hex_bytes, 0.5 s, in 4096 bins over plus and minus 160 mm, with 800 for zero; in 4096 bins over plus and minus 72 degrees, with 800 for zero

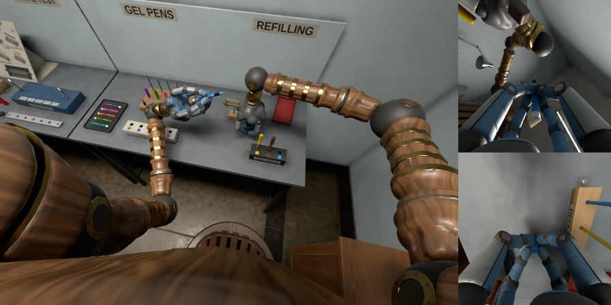R 89 723 528, -2 100 -2, 84 3 54, 21, tips 0 -20 179, 20 0 178, 0 20 178, -20 0 179. L -85 480 488, 85 -50 -19, 22 1 97, 6, tips 0 13 178, 13 0 179, 0 -13 179, -14 0 179. Camera 772, 0 88 48, 100 0 0

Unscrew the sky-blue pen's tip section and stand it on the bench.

7FD7DF5E980581280DE40800800800800800800800800800800800800800800800800800800FFF800800800800800800800800800800800800
